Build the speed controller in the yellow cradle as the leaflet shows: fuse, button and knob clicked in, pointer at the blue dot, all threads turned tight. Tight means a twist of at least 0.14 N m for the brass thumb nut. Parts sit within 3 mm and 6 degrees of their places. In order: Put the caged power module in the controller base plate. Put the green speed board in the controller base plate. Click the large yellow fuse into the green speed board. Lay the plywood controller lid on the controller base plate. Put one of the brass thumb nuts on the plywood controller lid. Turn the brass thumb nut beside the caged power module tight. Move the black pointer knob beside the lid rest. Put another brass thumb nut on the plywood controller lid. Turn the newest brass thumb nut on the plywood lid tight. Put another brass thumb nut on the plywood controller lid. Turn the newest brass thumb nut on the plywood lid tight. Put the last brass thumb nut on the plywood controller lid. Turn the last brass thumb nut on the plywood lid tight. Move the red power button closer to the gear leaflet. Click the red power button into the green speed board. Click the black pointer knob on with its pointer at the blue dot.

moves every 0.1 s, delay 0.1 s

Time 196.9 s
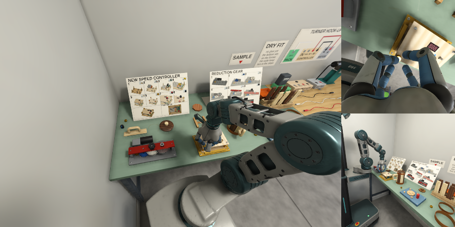C546 R543654342500600500599500487016t500495649i528500657m500530657r472500657e563553282

Rt500518485
Rt500516485
Rt500514487
Rt500512489
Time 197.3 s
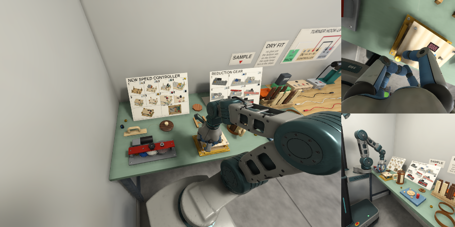C546 R543654342500600500599500487000t500519630i528500657m500530658r472500657e563553282

hold
hold
hold
R498494503
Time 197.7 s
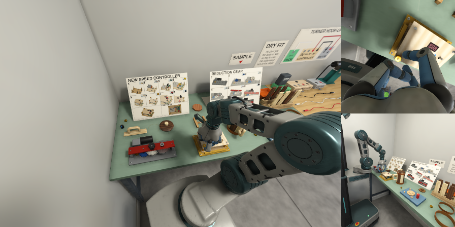C546 R543654342500600500599500487000t500528621i528500657m500530658r472500657e563553282

R495488507
R487484515500499500500
R479483524500495500500
R469482532500484501500
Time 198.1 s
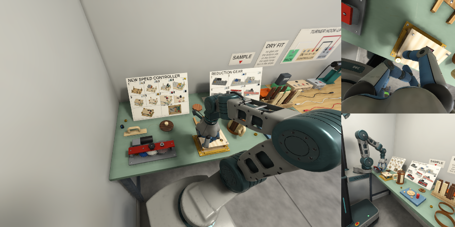C546 R540649346500600500599500489000t500529621i528500657m500530658r472500657e563553284

R462481535501473501500
R459483533502465501500
R460486529503461501500
R462489525503459501500
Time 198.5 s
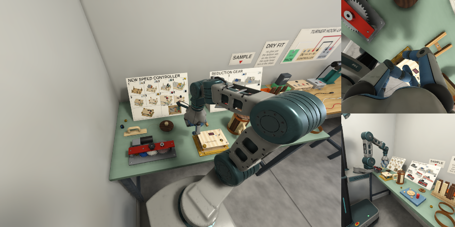C546 R524641360499600501595501530000t500529621i528500657m500530658r472500657e557552297

R465490522504458501500
R466492520504458500500
R467493518504459500500
R467494517504459500500
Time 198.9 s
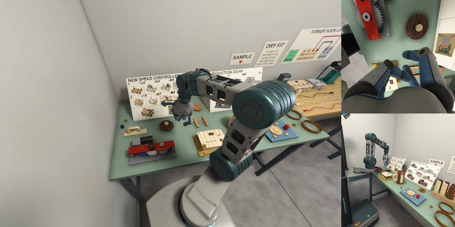C546 R509637369496600505561499579000t500529621i528500657m500530658r472500657e550552307

R467494516505459499500e486504518
R467494515505459499500e486505517
R468495513505459499500
R467496514505459498500
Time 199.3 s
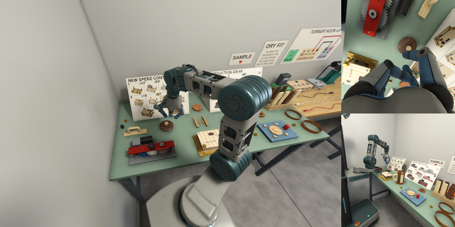C546 R495634376494600508505493600000t500529621i528500657m500530658r472500657e543553315

R466496513505459498500
R466496512506459498500
R466497512506459498500
R464497512506459497500
